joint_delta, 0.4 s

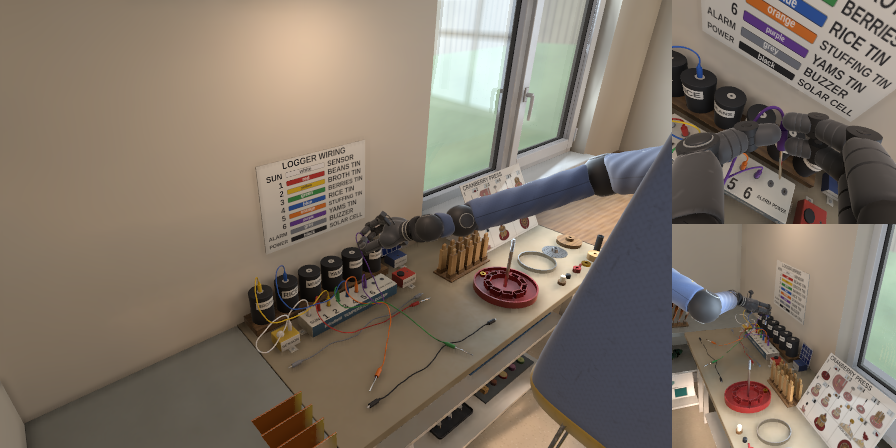R joints 62 40 -92 108 6 -56 147, 898 -39 262, 87 22 -44, 40 -85 35, 2, tips 0 -15 159, 15 8 161, -15 12 161. Torso joints 908. Base. Camera -91 650 937, 76 -45 -46, -52 -85 -3

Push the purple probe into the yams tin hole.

R470412469363788619455498t500516490i500486491m500486492 T501 B500500500
